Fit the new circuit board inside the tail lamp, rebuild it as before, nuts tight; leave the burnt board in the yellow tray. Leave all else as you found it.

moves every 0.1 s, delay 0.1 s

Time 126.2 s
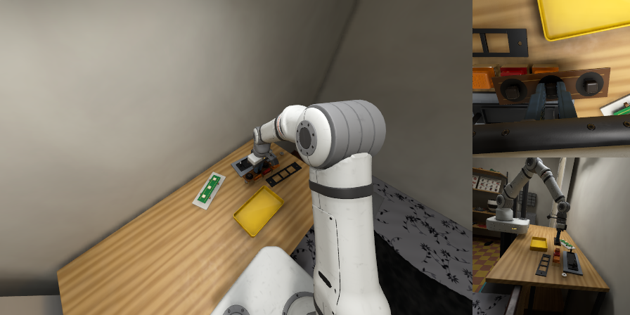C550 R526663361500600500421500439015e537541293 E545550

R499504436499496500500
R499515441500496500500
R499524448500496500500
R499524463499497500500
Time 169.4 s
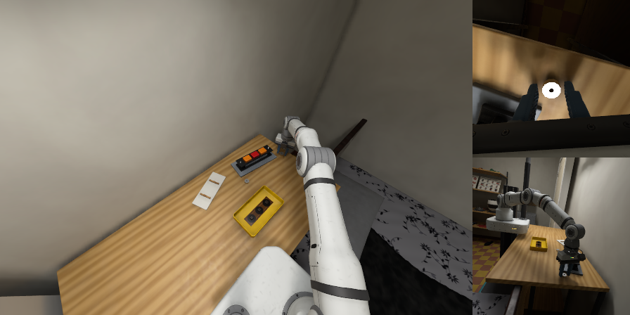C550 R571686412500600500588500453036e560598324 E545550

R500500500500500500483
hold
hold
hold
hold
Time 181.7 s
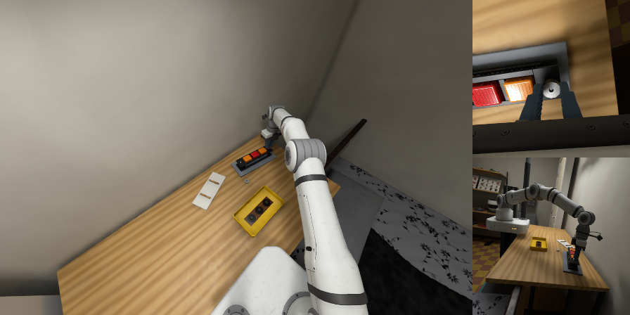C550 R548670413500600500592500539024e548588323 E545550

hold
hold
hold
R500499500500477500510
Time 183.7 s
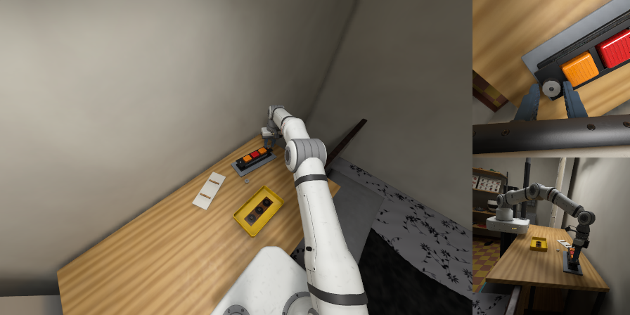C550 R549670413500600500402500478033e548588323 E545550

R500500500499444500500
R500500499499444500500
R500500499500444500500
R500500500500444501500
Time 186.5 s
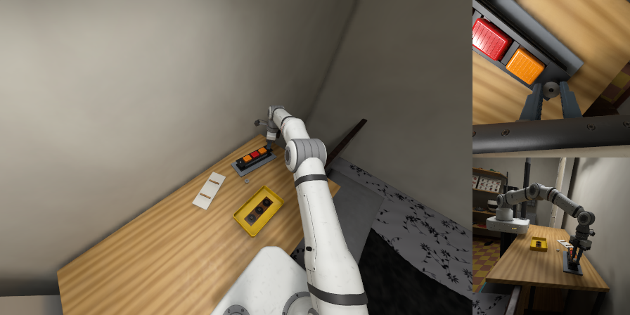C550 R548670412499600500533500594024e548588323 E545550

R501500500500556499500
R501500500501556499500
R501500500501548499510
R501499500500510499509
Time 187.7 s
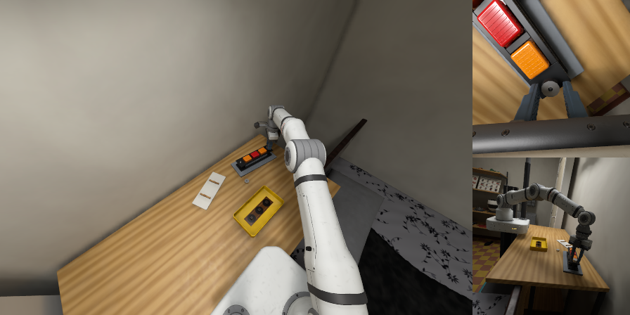C550 R549670413500600500488500599033e548589323 E545550

R500499499500445500500
R500500500499444501500
R500500500499444501500
R500500500500444500500
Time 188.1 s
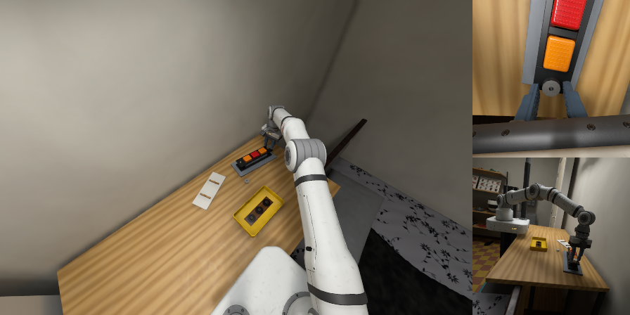C550 R549670413500600500419500558033e548588323 E545550

R500499500500444500500
R500499499499444500500
R500500500499445501500
R500500500500445501500
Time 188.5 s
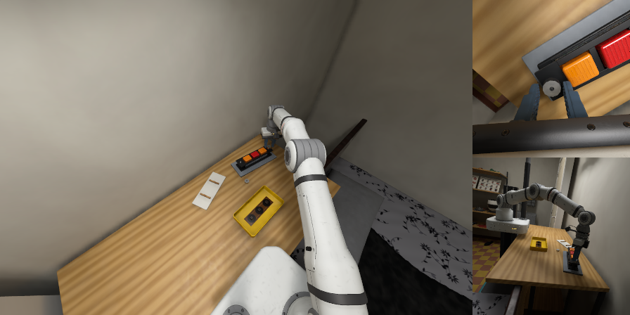C550 R549670413500600500402500478033e548588323 E545550

R500500500500444501500
R500500499500444500500
R500501500500444500500
R499500500500444500500
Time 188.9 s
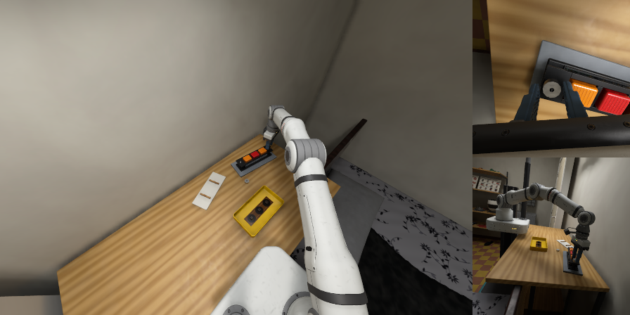C550 R549670413500600500450500413033e548588323 E545550

R500500500500444500500
R500500500500444501500
R500500500499448501500
R500500500500468500500
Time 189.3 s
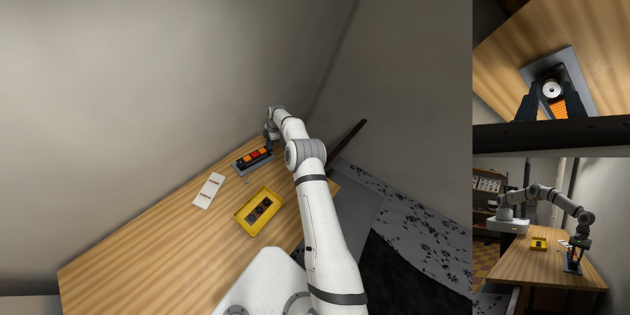C550 R549670413500600500531500405033e548588323 E545550

R500500500500489500500
R500499499500498500500
hold
hold
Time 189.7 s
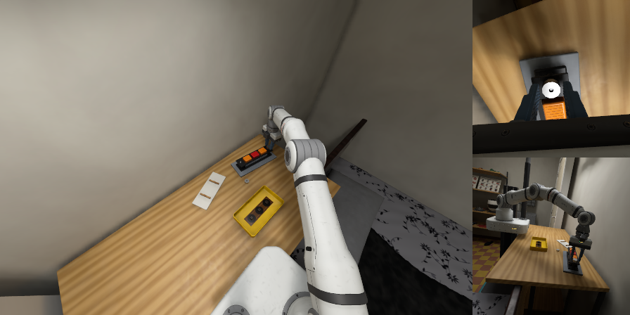C550 R549670413500600500548500412033e548589323 E545550

R500500500500524500482
R500500500500547499500
R500500500500555499500
R499500500501555500500
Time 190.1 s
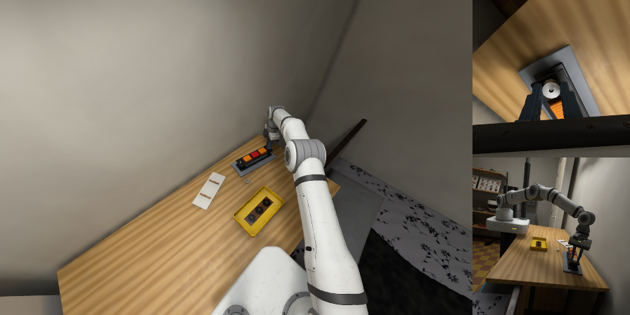C550 R549671413500600500506500400024e548589323 E545550

R500500500501556500500
R500500501500556499500
R500500501500556499500
R500500501501556499500
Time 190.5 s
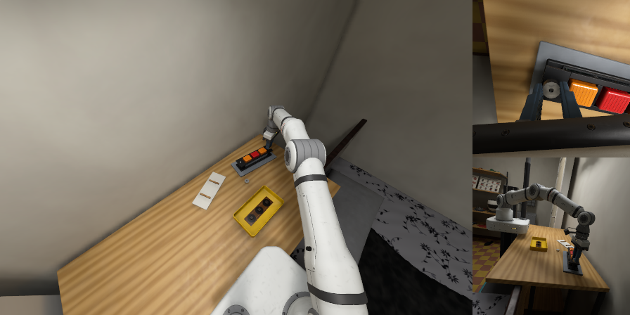C550 R549671413500600499430500428023e548589323 E545550

R500500501501556499500
R500500501501556499500
R500500501501556499500
R500500501501556499500
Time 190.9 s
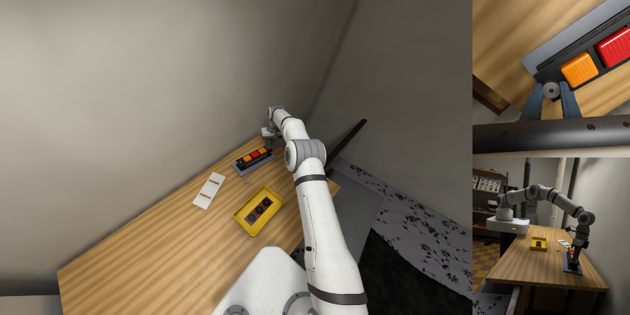C550 R548671412500600500400500504023e548589323 E545550

R501500501501556499500
R501500501500555499500
R501500501500555499500
R501500501500556499500
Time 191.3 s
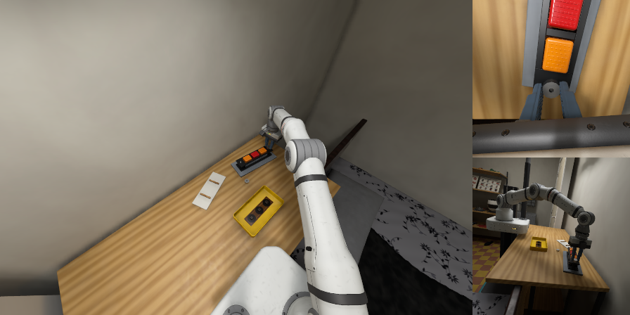C550 R548671413499600500435500576023e548588323 E545550

R501500501500556498500
R501500501500556498500
R501500500500556499500
R501500500501556499500
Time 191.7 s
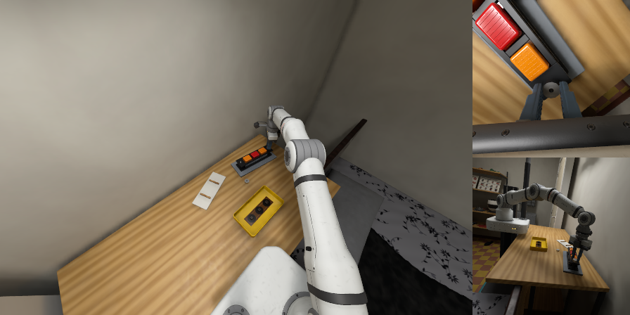C550 R548671413500600500513500599023e548589323 E545550

R501500500501556499500
R501500500501556499500
R501500500500556499500
R501499500500548499510
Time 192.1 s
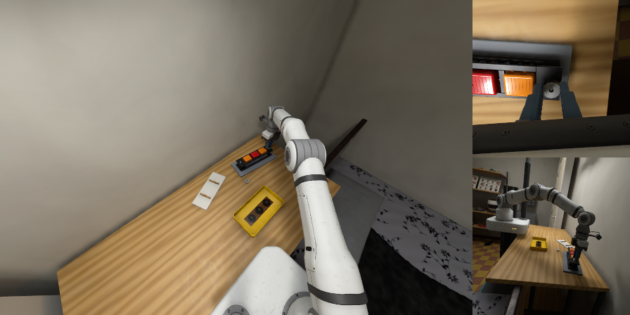C550 R548671413499600500582501557023e548589323 E545550

R501499500500509499509
R501499500500468500500
R500499499500448500500
R500498500500444500500
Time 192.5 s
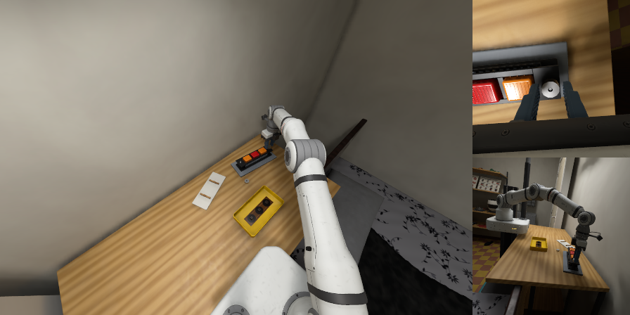C550 R549671413500600500580500560032e548589323 E545550

R499498500500444500500
R499500500500445501500
R500500499499445501500
R501500499499444500500
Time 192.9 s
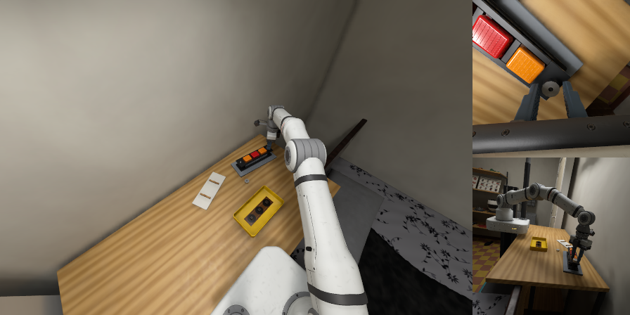C550 R549670413500600500509500600032e548588323 E545550

R500500500500444500500
R499500500500444501500
R500499500500444501500
R501500500500444500500
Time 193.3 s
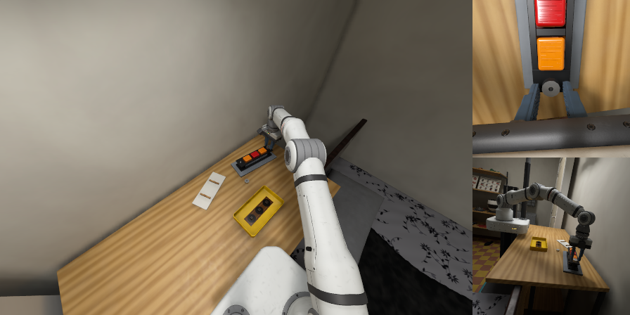C550 R549670413500600500432500574032e548588323 E545550

R500500500500444500500
R499499500499445500500
R500499500499445500500
R500500499500444501500
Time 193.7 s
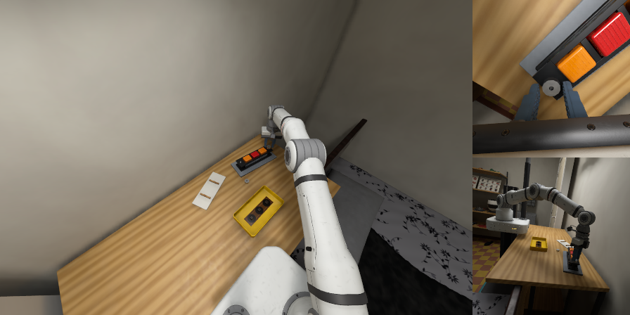C550 R549670413500600500400500500032e548588323 E545550

R500500499500444501500
R500500500500444500500
R500500501500444500500
R500500500499444500500
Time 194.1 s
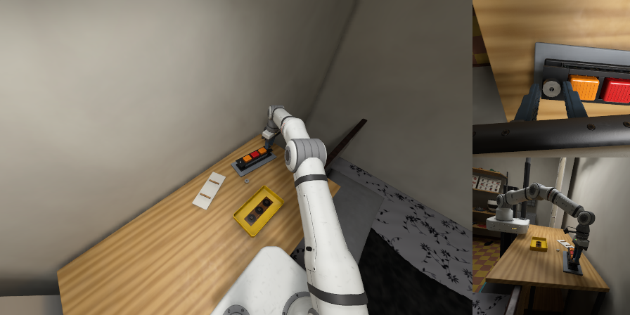C550 R549670413500600500433500425032e548588323 E545550

R500500499499445500500
R500501499500445501500
R500500500500444501500
R500500500500451500482
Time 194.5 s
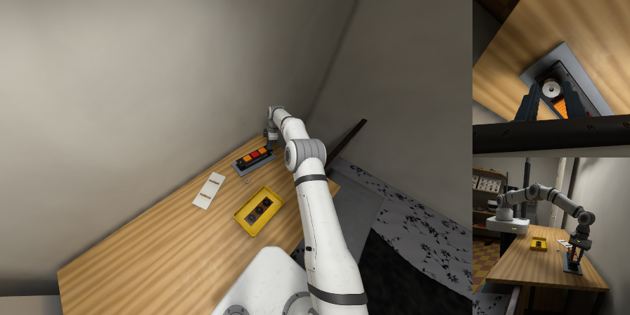C550 R549670412500600500510500401032e548588323 E545550

R500500500500490500500
R500500500500532500500
R500500500500552500500
R500500500500556499500
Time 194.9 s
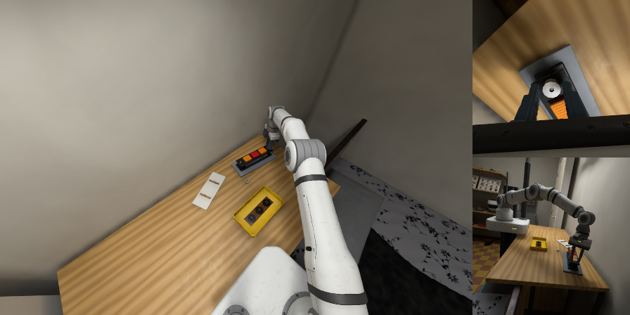C550 R549671413500600500507500400031e548589323 E545550

R500500500500556499500
R500499501501556499500
R500499501501556499500
R500499501501556499500
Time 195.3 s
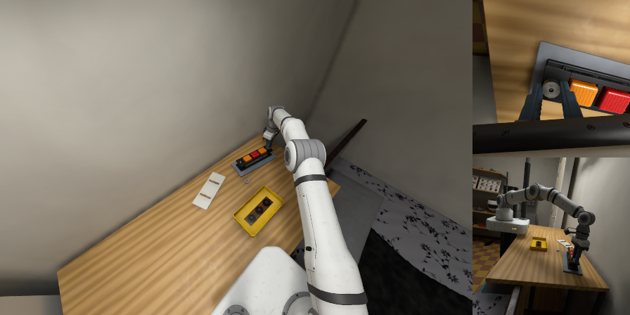C550 R549671412500600499430500428025e548589323 E545550

R500499501501556499500
R500499501501556499500
R500500501501556499500
R501500501501555499500
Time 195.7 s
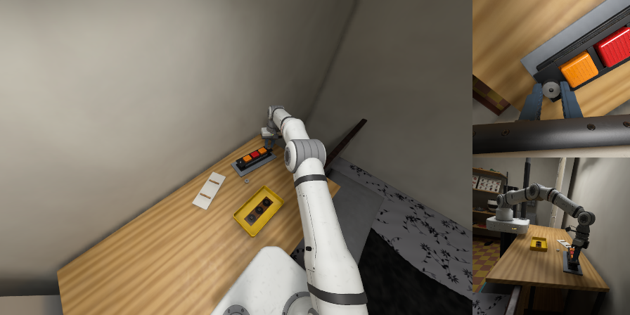C550 R548671412500600499400500504025e548589323 E545550

R501500501501555499500
R501499501500556499500
R501500501500556498500
R501500501500556498500
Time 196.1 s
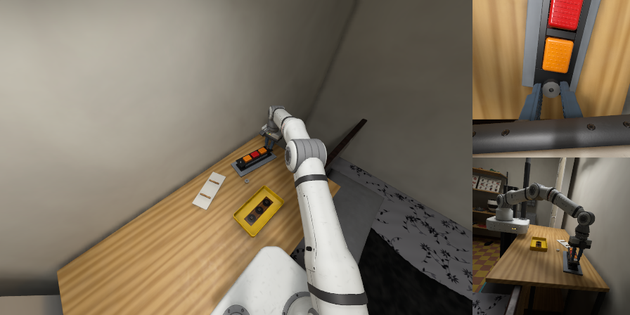C550 R548671412499600500435499576025e548588323 E545550

R501500501500556498500
R501500501500556499500
R501500501500556499500
R501499500500556499500
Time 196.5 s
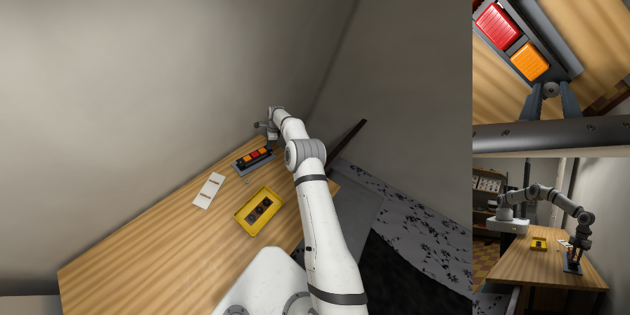C550 R548671413500600500513500599025e548588323 E545550

R501499500500556499500
R501499500500556499500
R501499500501556499500
R501499500501552499500
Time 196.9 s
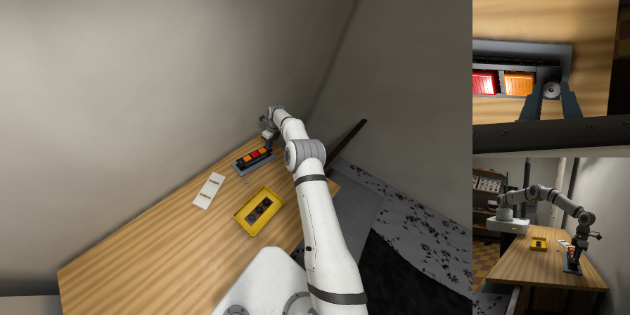C550 R548671413500600499582501557025e548589323 E545550

R501499500501533499500
hold
hold
R501499500500500499500
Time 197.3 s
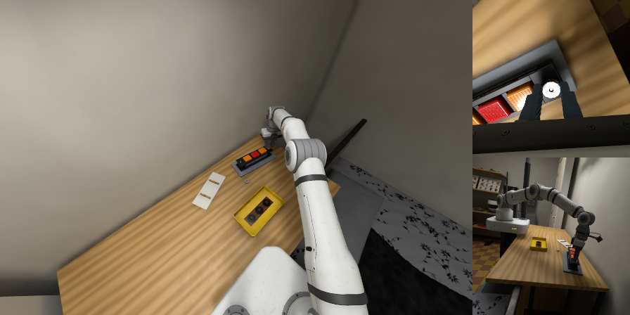C550 R548671413499600500598501521025e548588323 E545550

hold
hold
R501499500500500499510
R501499500500497499507
R501499500500477500500
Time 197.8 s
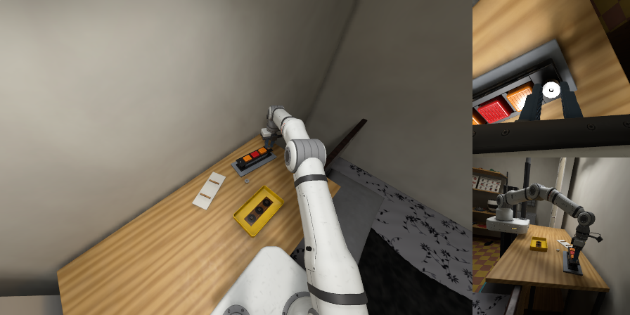C550 R549671413500600500598500521025e548589323 E545550

R501499500500455500500
R500499499500445500500
R499499499500444500500
R499499500500444500500
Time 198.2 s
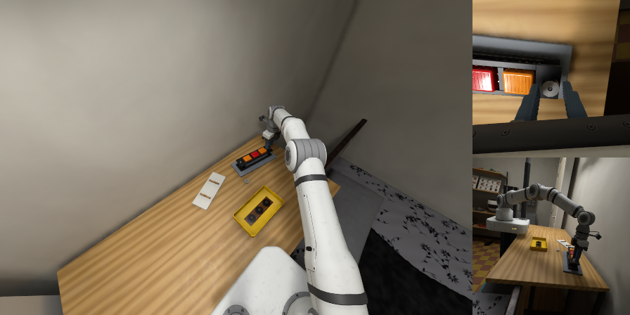C550 R549670413500600500566500576032e548588323 E545550

R500499500500444500500
R500500500499445500500
R500500500499445501500
R500500500499444501500
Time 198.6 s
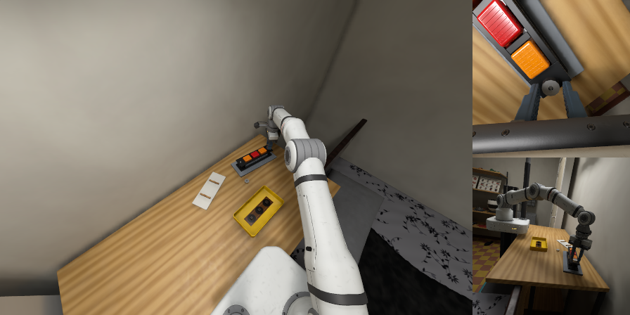C550 R549670413500600500489500599032e548588323 E545550

R500499499500444501500
R500499499500444500500
R500500500500444500500
R500500500500444500500
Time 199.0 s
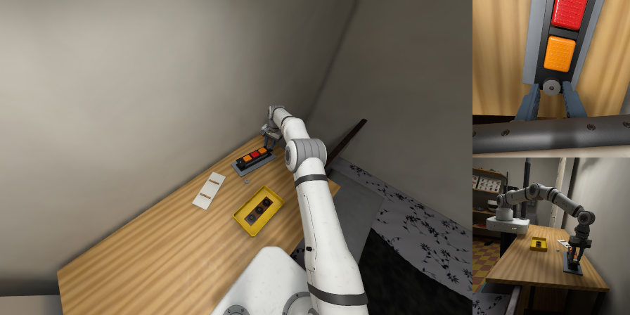C550 R549670413500600500418500558032e548588323 E545550

R500500500499445501500
R500499500499445501500
R500500500500444500500
R500500500500444500500
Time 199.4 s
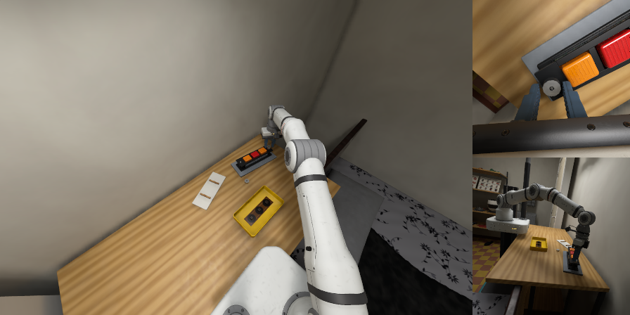C550 R549670413500600500402500479032e548589323 E545550

R499499499500444500500
R500500499500444501500
R500500500500444501500
R500501500500445500500
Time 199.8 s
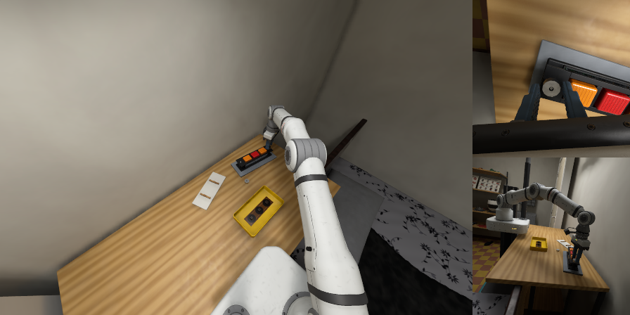C550 R549670412500600500450500413032e548588322 E545550

R500501500500445500500
R500500500499444500500
R500499500500451500482
R500500500500490500500
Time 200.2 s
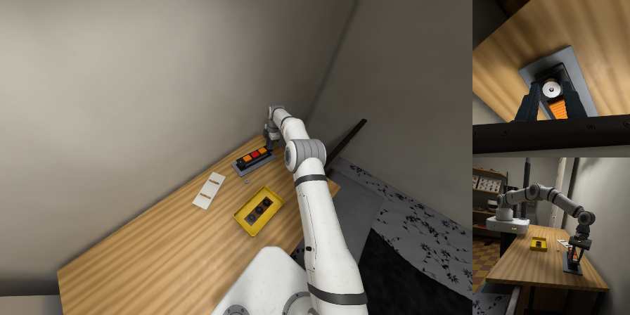C550 R549670413500600500530500404032e548589323 E545550

R500500500500532500500
R500500500500552500500
R500500500500556499500
R500500500500557499500
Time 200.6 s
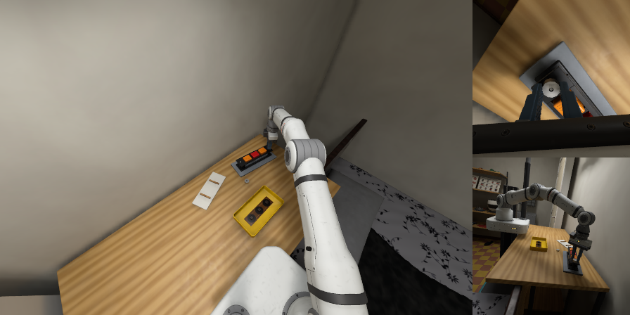C550 R549670413500600500486500401024e548589323 E545550

R500500501501557499500
R500500501501556499500
R500500501501556499500
R500500501501556499500
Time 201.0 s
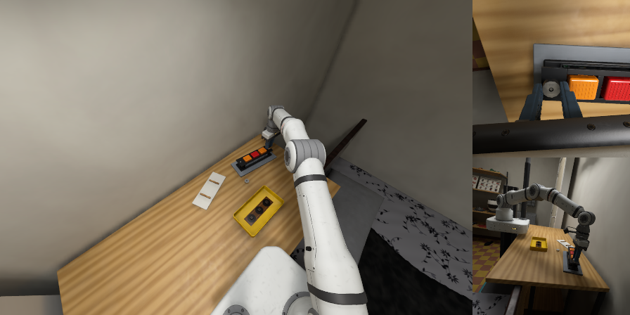C550 R549670413500600499417500444024e548589323 E545550

R500500501501556499500
R501500500500556499500
R501500500500556499500
R500500500500556499500
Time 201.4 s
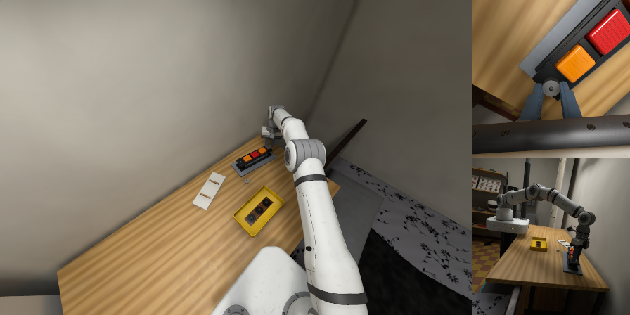C550 R549670413499600500403500524023e548589323 E545550

R500500500500556499500
R500500500500556499500
R500500500500553499500
R500500500500540499500
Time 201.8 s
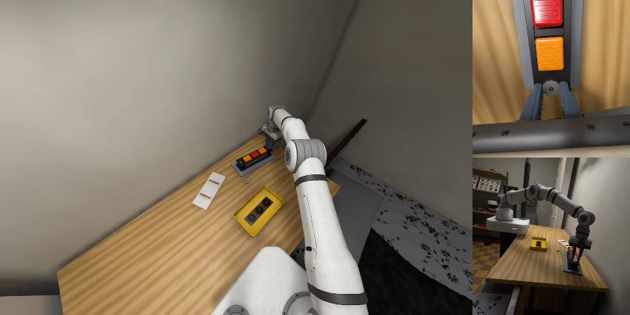C550 R549671413499600500452500588023e548589323 E545550

R500500500500527499500
R500500500500490500500
hold
hold
